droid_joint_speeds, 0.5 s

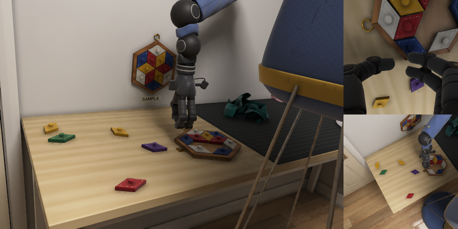R joints 86 29 -117 123 -67 -17 31, 520 -94 858, -3 0 -100, -86 50 2, 21, tips 0 -23 159, 15 21 160, -15 21 160. Torso joints 833. Base. Camera -49 601 1216, 62 -71 -34, -72 -69 12

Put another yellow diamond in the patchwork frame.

[0.01, -0.30, 0.10, -0.40, -0.01, 0.18, -0.10, 0.86, 0.000, 0.000, 0.000, 0.000, 0.000, 0.000, 0.000, 0.000, 0.000, 0.002, 0.000, 0.000, 0.000]
